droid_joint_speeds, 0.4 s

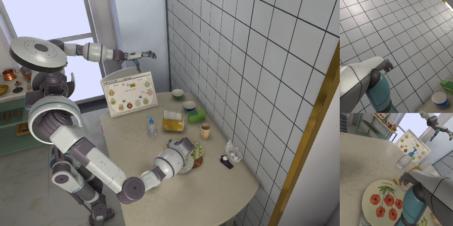R joints 48 40 -52 85 90 -66 -78, 636 -154 61, 12 8 -99, -17 98 6, 119, tips 21 -31 142, 30 147 142, 6 147 143. L joints 137 92 -144 101 31 8 53, 676 557 385, 64 -20 -74, -71 22 -67, 119, tips 21 31 142, 30 -147 142, 6 -147 143. Torso joints 555. Base. Camera 229 -1295 1441, 24 73 -64, 94 -35 -4

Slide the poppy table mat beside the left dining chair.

[-0.02, -0.07, -0.08, -0.09, -0.03, -0.05, -0.34, 0.00, 0.000, 0.000, 0.000, 0.000, 0.000, 0.000, 0.000, 0.000, 0.000, 0.00, 0.00, 0.01, 0.00, -0.02, 0.00, 0.01, 0.00, 0.000, 0.000, 0.000, 0.000, 0.000, 0.000, 0.000, 0.000, 0.000, -0.001, 0.000, 0.000, 0.000]
